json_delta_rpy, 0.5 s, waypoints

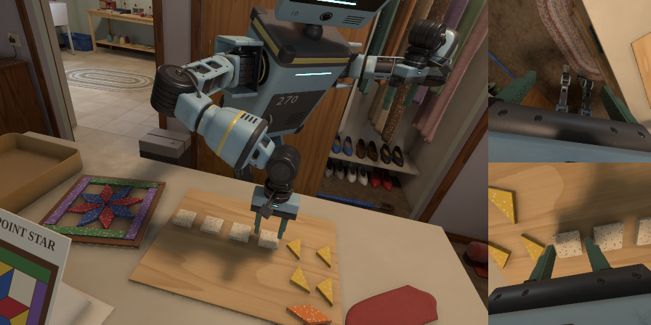R 485 -370 840, 0 0 -100, -67 -74 0, 50. L 406 149 1112, 0 0 -100, 0 -100 0, 110. Base. Camera 859 -741 1362, -69 49 -53, 52 85 11

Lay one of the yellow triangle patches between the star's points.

{"right": {"position": {"x": 43.6, "y": 60.0, "z": -14.4}, "rotation": {"roll": 0.4, "pitch": -0.2, "yaw": -1.4}}, "left": {"position": {"x": 0.1, "y": 0.1, "z": -0.1}}}
